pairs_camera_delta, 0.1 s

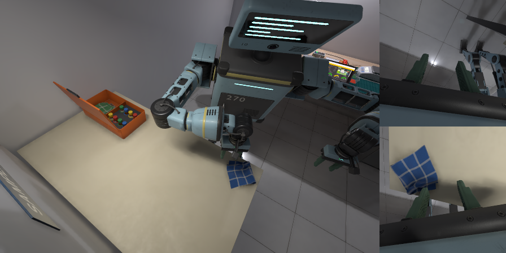R 180 135 787, -7 67 74, -100 -8 -2, 54. L 621 182 799, -3 62 78, -93 -30 21, 54. Base. Camera 831, 6 -67 -74

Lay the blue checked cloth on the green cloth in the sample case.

R: position x=+45 y=+15 z=+10 rotation rx=+0.0 ry=-2.1 rz=-2.5 | L: position x=+0 y=+0 z=+0 | base forward=+0 left=+0 turn_left=+0.0
